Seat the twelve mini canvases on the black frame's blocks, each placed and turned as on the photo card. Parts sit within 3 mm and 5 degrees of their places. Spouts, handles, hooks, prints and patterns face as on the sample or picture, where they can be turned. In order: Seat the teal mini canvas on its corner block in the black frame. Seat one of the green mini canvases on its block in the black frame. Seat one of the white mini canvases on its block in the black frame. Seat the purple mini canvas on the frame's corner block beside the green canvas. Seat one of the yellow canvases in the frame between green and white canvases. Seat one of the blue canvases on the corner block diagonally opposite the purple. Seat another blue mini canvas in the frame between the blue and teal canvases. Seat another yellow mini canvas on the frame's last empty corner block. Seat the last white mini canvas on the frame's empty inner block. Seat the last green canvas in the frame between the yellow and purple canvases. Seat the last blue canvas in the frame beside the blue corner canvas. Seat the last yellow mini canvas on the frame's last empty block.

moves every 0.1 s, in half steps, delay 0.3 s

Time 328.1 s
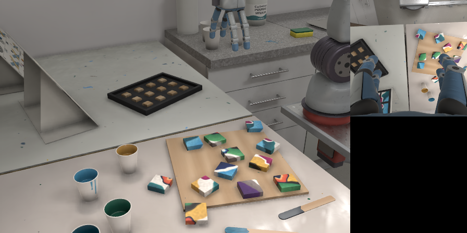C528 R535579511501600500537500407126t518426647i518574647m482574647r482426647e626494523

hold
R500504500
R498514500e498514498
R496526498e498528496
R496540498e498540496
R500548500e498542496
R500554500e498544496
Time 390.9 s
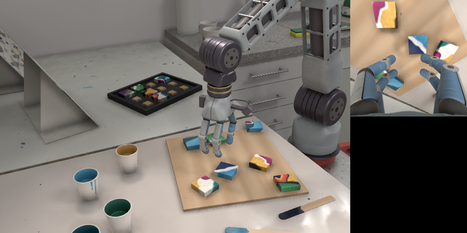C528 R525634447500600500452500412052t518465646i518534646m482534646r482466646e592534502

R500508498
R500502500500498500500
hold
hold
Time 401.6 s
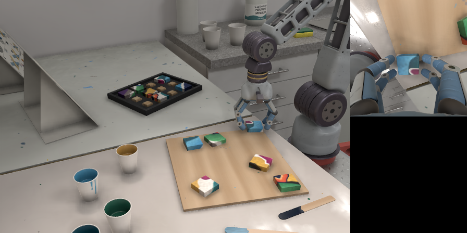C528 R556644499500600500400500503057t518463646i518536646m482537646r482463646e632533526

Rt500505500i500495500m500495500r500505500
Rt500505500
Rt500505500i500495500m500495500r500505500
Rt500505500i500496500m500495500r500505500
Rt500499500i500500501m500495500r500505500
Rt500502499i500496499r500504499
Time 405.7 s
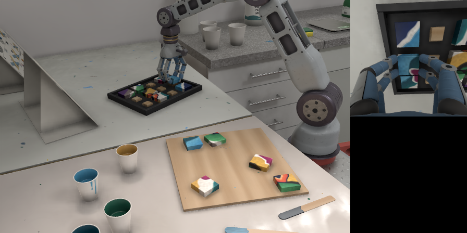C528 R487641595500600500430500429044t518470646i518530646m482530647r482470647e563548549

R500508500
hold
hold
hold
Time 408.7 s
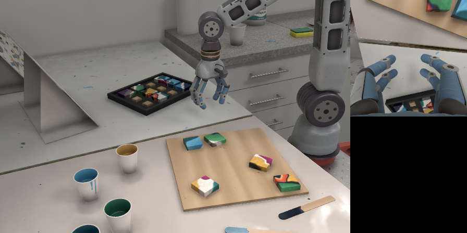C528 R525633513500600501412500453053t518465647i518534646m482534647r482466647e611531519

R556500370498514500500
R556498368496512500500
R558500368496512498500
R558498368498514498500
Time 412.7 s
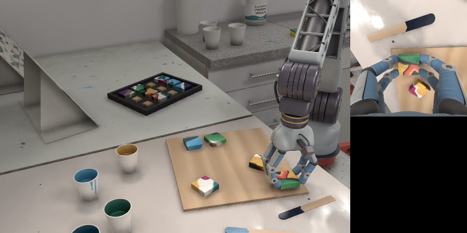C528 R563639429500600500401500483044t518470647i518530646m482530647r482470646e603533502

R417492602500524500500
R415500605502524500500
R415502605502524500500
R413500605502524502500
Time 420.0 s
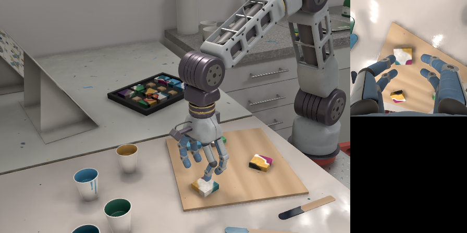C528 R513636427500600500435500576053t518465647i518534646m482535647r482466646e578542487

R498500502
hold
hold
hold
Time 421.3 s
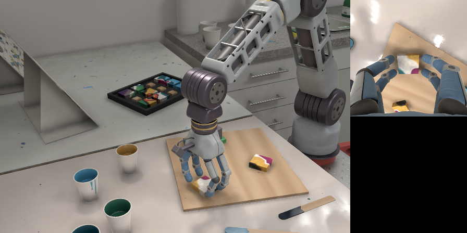C528 R513644426500600500435500576058t518463647i518537646m482537647r482464646e576543485

Rt500503500i500497500m500496500r500503500
Rt500505500i500495500m500495500r500505500
Rt500505500m500495500
Rt500505500i500495500m500495500r500505500
Rt500505500i500495500m500495500r500504500
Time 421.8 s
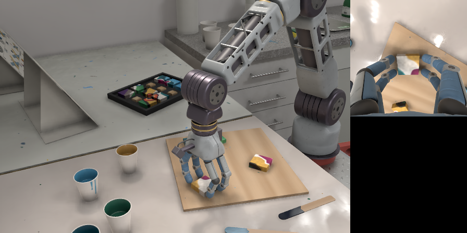C528 R513644426500600500435500576053t518465647i518535646m482535647r482466646e576543485

Rt500502500i500495500m500499500r500501500
Rt500503499i500496499m500495498r500504499
Rt500505499i500494499m500492498r500507499
R500490500
R500472502m500494499
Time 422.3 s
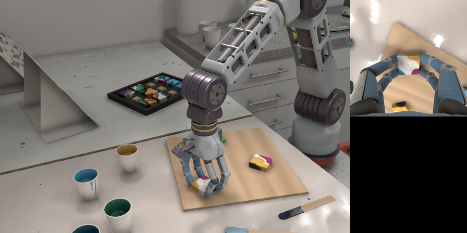C528 R513644426500600500435500576046t518469647i518531647m482531647r482469646e576543485

R495454524t500504499i500494499
R486444562
R477450597
R470472619502498500500
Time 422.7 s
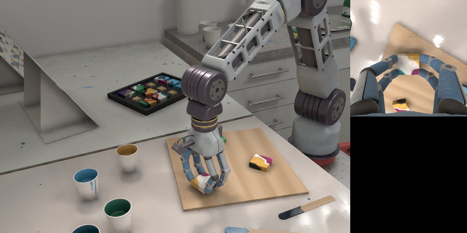C528 R512639428500600500435500576044t518470647i518530646m482530646r482470646e577542487

R470492631502498500500
R470498635
R470498635500498500500
R468500633
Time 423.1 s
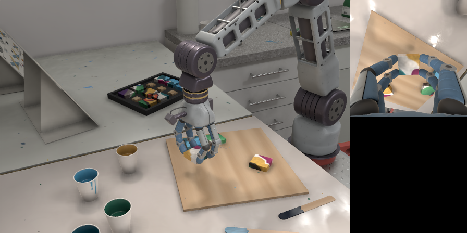C528 R507633451500600500434500575044t518470646i518530646m482530646r482470646e581537499

R468500633502498500500
R468500635502498500500
R468500635502496502500
R470500635
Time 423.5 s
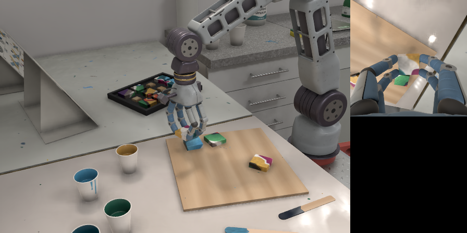C528 R500632479500600499433501575044t518470646i518530646m482530646r482470646e583535509

R470500633502498500500
R468500633502498500500
R468500633
R470500635502498500500
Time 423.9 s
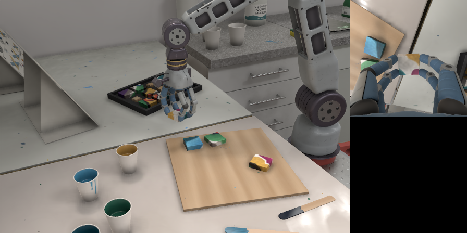C528 R494632507500600499432501573044t518470646i518530646m482530646r482470646e582535516

R468500633
R468500633502498500500
R470500633502498500500
R470500635502498500500
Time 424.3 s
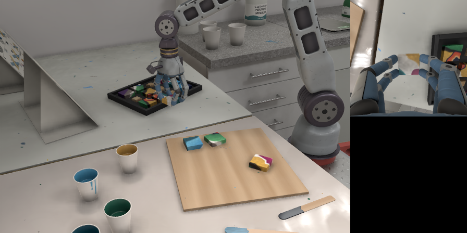C528 R487632534500600499431501572044t518470646i518530646m482530646r482470646e576538524

R470502633502498500500
R470506631502498500500
R472514617
R479526593502498500500
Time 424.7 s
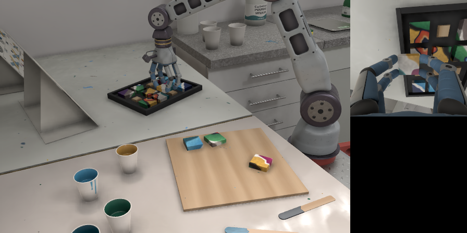C528 R481632562500600499430501571044t518470646i518530646m482530646r482470646e567542534

R486528560
R493524528
R498514506
hold
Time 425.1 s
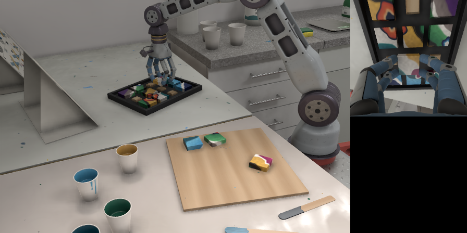C528 R476637582501600500429501570044t518470646i518530646m482530646r482470646e559549544

R500500498
hold
hold
hold
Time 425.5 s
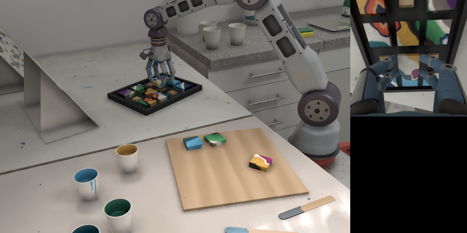C528 R476638583500600500429500570044t518470646i518530646m482530646r482470646e558549545

R500512500500498500500
R500524500
R500526500
R500520500
R500516500
R498512500
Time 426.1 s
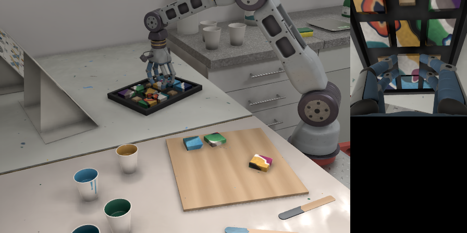C528 R476642583500600500428500570044t518470646i518530646m482530646r482470646e558550545

R500508500
hold
hold
hold
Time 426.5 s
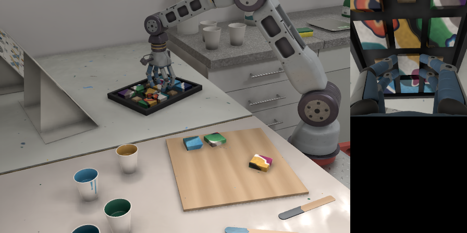C528 R476644583500600500428500570044t518470646i518530646m482530646r482471646e557550545

R500500500t500501500i500497500m500497500r500503500
R500498500t500499500i500499500m500499500r500500501
Ri500501500m500501500r500499500
hold
Rt500499500i500501500m500501500r500499500
Ri500501500m500501500r500499500
R500498500t500497500i500503500m500503500r500497500
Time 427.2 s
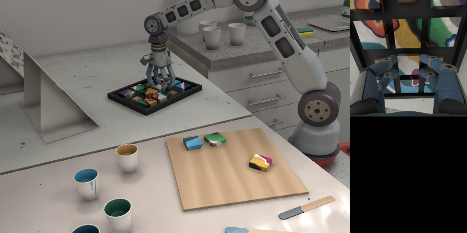C528 R476644583500600500428500570046t518469646i518532647m482532647r482469647e557550545

R500492500t500498500m500502500
R500478498i500501500
R504464492t500499500
R517452465500502502500
R532448433500506502500
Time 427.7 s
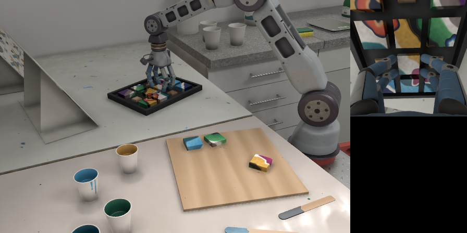C528 R476643583500600500428500570052t518467646i518534647m482534647r482467647e557550545

R545462403500510500500
R549484387500510498500
R554496380500510500500
R556500380498510500500
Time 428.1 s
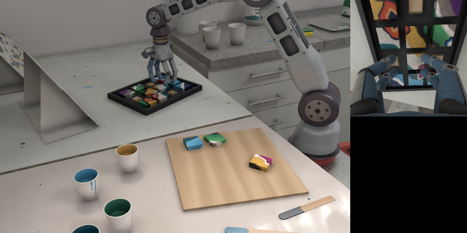C528 R481634574499600500430499572052t518466646i518534647m482534647r482466647e567543537

R556500380498512500500
R554500380498512500500
R554498380498510500500
R554500382498510498500
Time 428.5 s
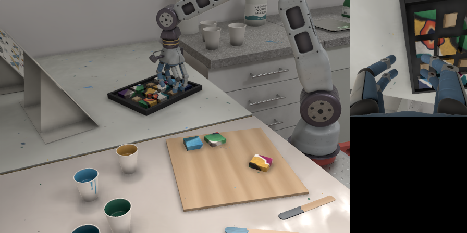C528 R492633549499600501436499577052t518466646i518534647m482534647r482466647e580536526

R556500380498510498500
R556500380498510500500
R554500380498510500500
R554502380498510500500
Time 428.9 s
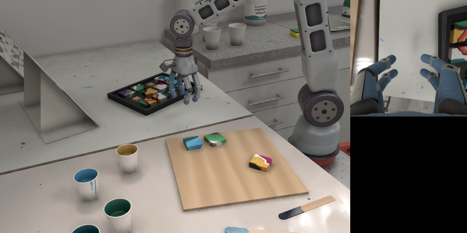C528 R503633524500600501442499582052t518466646i518534647m482534647r482466647e592533519

R554504382498510498500
R551506388498510498500
R541516407498508500500
R530524433498506500500
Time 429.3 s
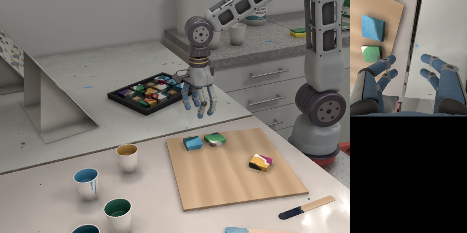C528 R515633499499600501448499586052t518466646i518534647m482534647r482466647e600532516

R515524462
R504516484
R500508498
hold
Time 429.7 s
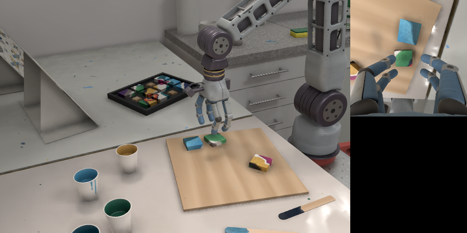C528 R523636482499600501453499588052t518466646i518534647m482534647r482466647e601532514

hold
hold
hold
R498512500500502500500t500497500i500503500m500502500r500497500
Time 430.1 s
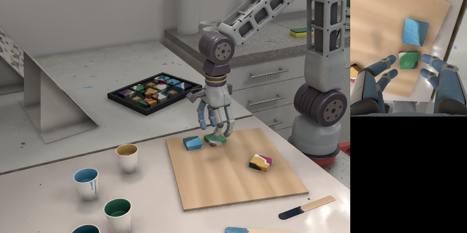C528 R523638481500600500453500588052t518466646i518534647m482534647r482466647e600532514

R498526500500504500500
R500528500t500498500i500502500m500502500
R502522500
R500516500
R500510500
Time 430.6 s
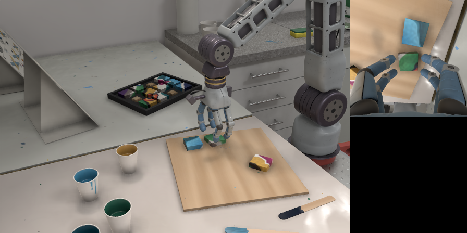C528 R523641481500600500454500589057t518463646i518536647m482536647r482464647e598532513

hold
hold
hold
Rt500503500i500496500m500497500r500504500
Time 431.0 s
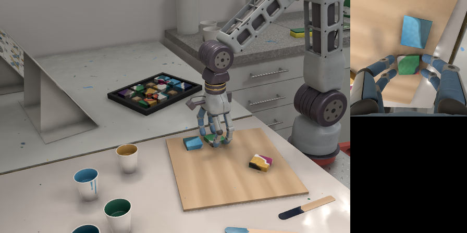C528 R523644481500600500455500589057t518463646i518536647m482536646r482463647e597532513

Rt500505500i500495500m500495500r500505500
Ri500495500r500505500
Rt500505500i500495500m500495500r500505500
Rt500505500i500495500m500495500r500505500
Rt500501500i500499500m500499500r500501500
Rt500503499i500494499m500494499r500506499
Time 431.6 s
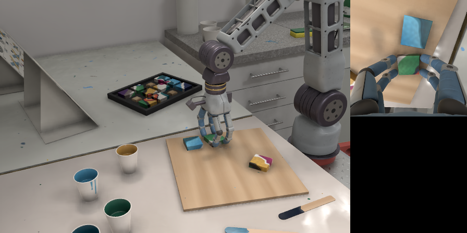C528 R523644481500600500455500589048t518468646i518532647m482532647r482468647e597532513

Rt500504499i500492498m500493498r500507498
R500490500
R500472500i500494499m500494499
R485454518500508500500
R459446547500520500500
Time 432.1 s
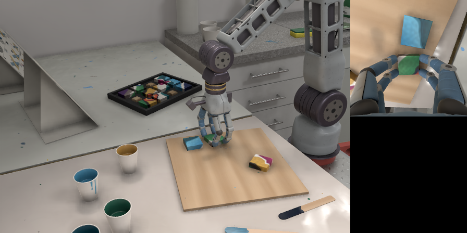C528 R523644481500600500455500589045t518469646i518530646m482530646r482470646e598532513

R434454576500534500500
R417474594500542500500
R411492603500548500500
R407500607500548500500
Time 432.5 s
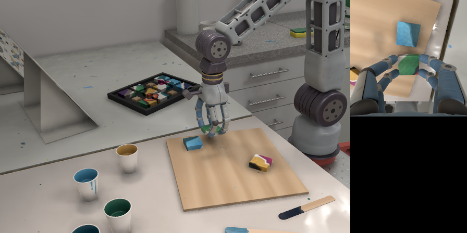C528 R517634487500600500463500593044t518470646i518530647m482530646r482470646e598532515

R407500607502548500500
R407502605502548500500
R409500605502548500500
R407502605502548500500
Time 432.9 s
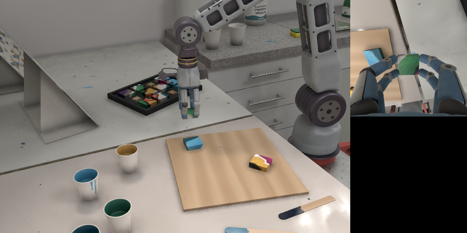C528 R499632508500600499496501600044t518470646i518530647m482530646r482470646e584535517

R407502605502548502500
R407502605502548502500
R409500603500548500500
R409504603500546500500
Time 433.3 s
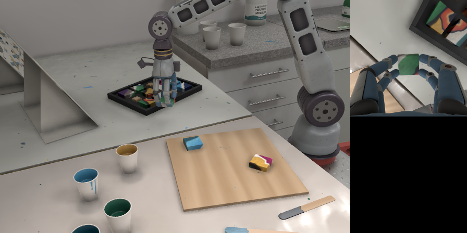C528 R480632530501600500530500595044t518470646i518530647m482530646r482470646e567541524

R419514592502542502500
R438528572502534502500
R459530547502520500500
R479524523500508500500
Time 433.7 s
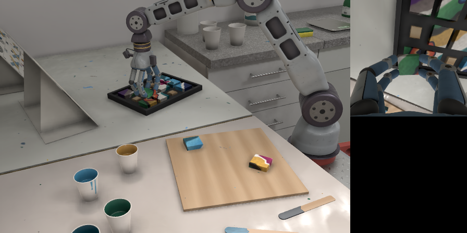C528 R461633552501600499560500580044t518470646i518530647m482530646r482470646e549553534

R494512506
hold
R500502498502500502500
hold
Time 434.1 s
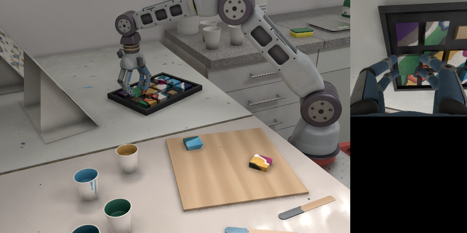C528 R453638560500600500570500571044t518470646i518530647m482530646r482470646e543559537

R500500498500500500500
hold
hold
R502512498
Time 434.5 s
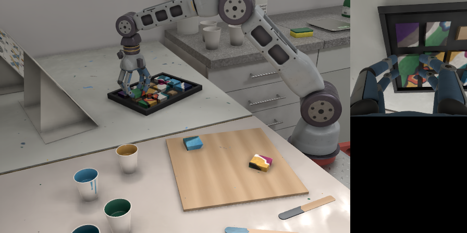C528 R453639560500600500570500571044t518470646i518530647m482530646r482470646e543558537

R504526496
R502528498500498500500
R502520500
R500514500
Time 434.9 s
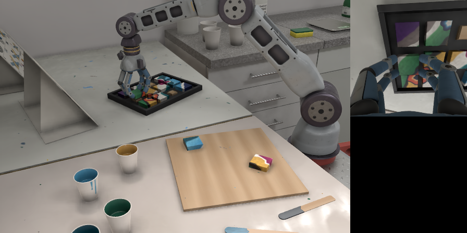C528 R453641560500600500570500571044t518470646i518530647m482530646r482470646e543558537

R500512500
R500510500
hold
hold
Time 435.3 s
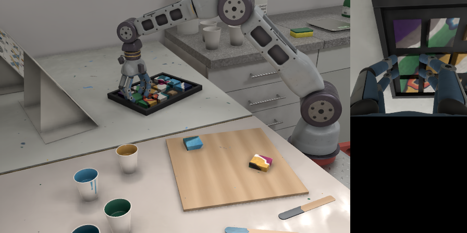C528 R453644560500600500570500572044t518470646i518530646m482530646r482470646e543559537

R502504498t500503499i500496499m500496499r500504499
R502502498t500501500i500499500m500499500r500501500
Rt500499500i500501500m500501500r500499500
hold
Rt500499500i500501500m500501500r500499500
Rt500499500i500502500m500502500
R502500500t500497500i500503500m500503500r500498500
R502494500i500504500m500504500r500498500
R502480500t500499500
R504464494m500504500
R519450469500488500500m500501500
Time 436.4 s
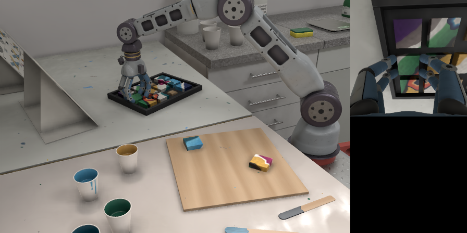C528 R453644559500600500569500572049t518466646i518531646m482531646r482467646e543559537

R540446437500476500500
R557460410500466500500
R565482394500462500500
R569496388500460500500
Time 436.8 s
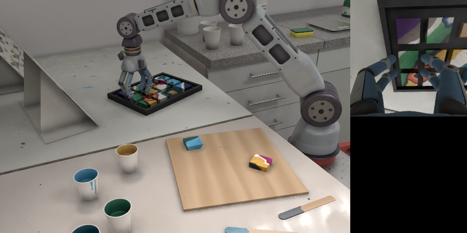C528 R456636555500600500565500576052t518466646i518534646m482535646r482466646e548553533

R571498388500460500500
R569500388500460498500
R569500388498460498500
R569500390498460498500
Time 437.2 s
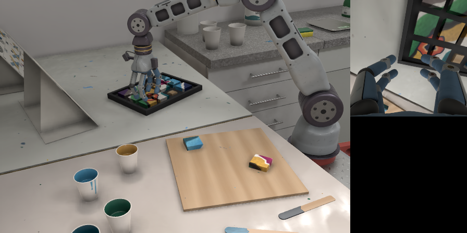C528 R470633534499600500543500590052t518466646i518534646m482535646r482466646e563543523

R569500390498460500500
R569500388500460500500
R569500388500462500500
R569502390498462498500
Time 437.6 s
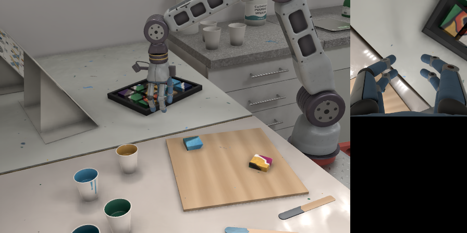C528 R485633511500600500515500599052t518466646i518534646m482535646r482466646e575538516

R565508396498462498500
R553516416498470500500
R538524437498480500500
R521524467500490498500
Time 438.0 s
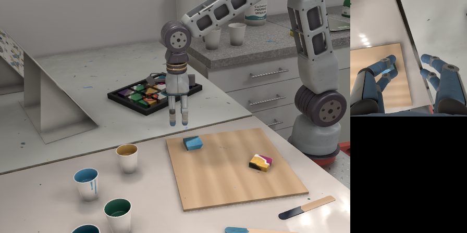C528 R499633488500600500487500599052t518466646i518534646m482535646r482466646e585535511

R508516486
R502508498
R500502500498500500500
hold
